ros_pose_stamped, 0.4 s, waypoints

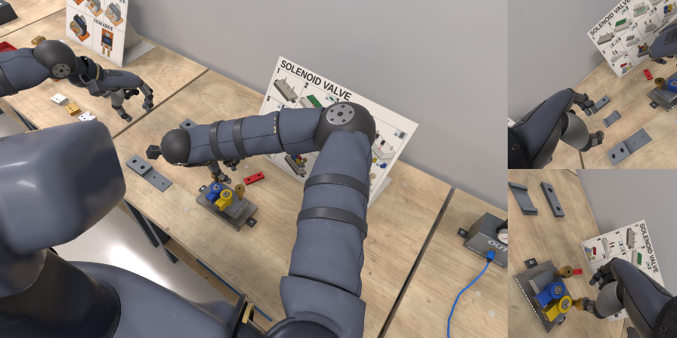R 481 -1 143, -5 -35 -94, 100 -5 -3, 15, tips 16 25 124, 16 67 124, 6 43 73, -10 41 65, -21 39 59. L 543 254 250, 0 0 -100, -86 50 0, 38, tips 16 -20 124, 24 -73 125, 6 -74 125, -10 -40 66, -21 -39 60. Base. Camera 22 -191 799, 59 16 -79, 23 -97 -3
right_pose: {position: {x: 0.4810, y: -0.0010, z: 0.1434}, orientation: {x: 0.712, y: 0.679, z: -0.140, w: 0.111}}
right_gripper: {position: 0.0148}
right_thumb: {thumb_x: 0.0155, thumb_y: 0.0252, thumb_z: 0.1236}
right_index: {index_x: 0.0157, index_y: 0.0666, index_z: 0.1243}
right_middle: {middle_x: 0.0063, middle_y: 0.0433, middle_z: 0.0733}
right_ring: {ring_x: -0.0098, ring_y: 0.0406, ring_z: 0.0650}
right_little: {little_x: -0.0212, little_y: 0.0391, little_z: 0.0588}
left_pose: {position: {x: 0.5430, y: 0.2545, z: 0.2503}, orientation: {x: 0.499, y: -0.867, z: 0.001, w: 0.002}}
left_gripper: {position: 0.0383}
left_thumb: {thumb_x: 0.0157, thumb_y: -0.0201, thumb_z: 0.1239}
left_index: {index_x: 0.0237, index_y: -0.0731, index_z: 0.1251}
left_middle: {middle_x: 0.0062, middle_y: -0.0738, middle_z: 0.1246}
left_ring: {ring_x: -0.0100, ring_y: -0.0403, ring_z: 0.0660}
left_little: {little_x: -0.0210, little_y: -0.0393, little_z: 0.0595}
base: {forward: 0.0000, left: 0.0000, turn_left: 0.000}

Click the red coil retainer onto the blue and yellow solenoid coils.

right_pose: {position: {x: 0.5144, y: -0.0142, z: 0.1373}, orientation: {x: 0.619, y: 0.777, z: -0.078, w: 0.079}}
right_gripper: {position: 0.0247}
right_thumb: {thumb_x: 0.0146, thumb_y: 0.0182, thumb_z: 0.1244}
right_index: {index_x: 0.0151, index_y: 0.0750, index_z: 0.1254}
right_middle: {middle_x: 0.0062, middle_y: 0.0434, middle_z: 0.0742}
right_ring: {ring_x: -0.0099, ring_y: 0.0402, ring_z: 0.0666}
right_little: {little_x: -0.0210, little_y: 0.0383, little_z: 0.0598}
left_pose: {position: {x: 0.5435, y: 0.2542, z: 0.2505}, orientation: {x: 0.503, y: -0.864, z: 0.002, w: 0.002}}
left_gripper: {position: 0.0381}
left_thumb: {thumb_x: 0.0155, thumb_y: -0.0202, thumb_z: 0.1239}
left_index: {index_x: 0.0242, index_y: -0.0742, index_z: 0.1249}
left_middle: {middle_x: 0.0063, middle_y: -0.0739, middle_z: 0.1245}
left_ring: {ring_x: -0.0100, ring_y: -0.0403, ring_z: 0.0655}
left_little: {little_x: -0.0207, little_y: -0.0392, little_z: 0.0594}
base: {forward: 0.0002, left: 0.0000, turn_left: 0.000}
